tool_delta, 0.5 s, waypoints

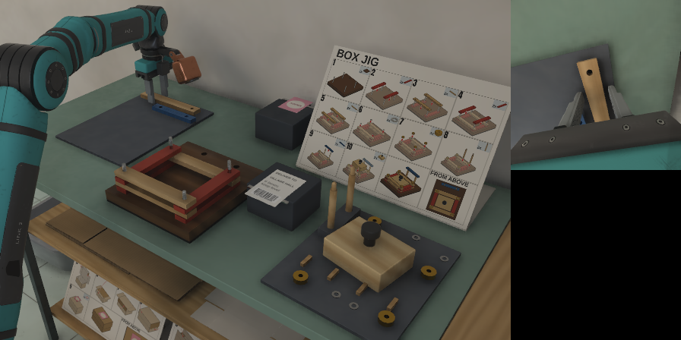R -295 705 1513, 0 100 0, 58 0 81, 45. Base. Camera 730, 0 54 84, 100 1 0

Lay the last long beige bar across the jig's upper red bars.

R500499503499500501460 B500500500
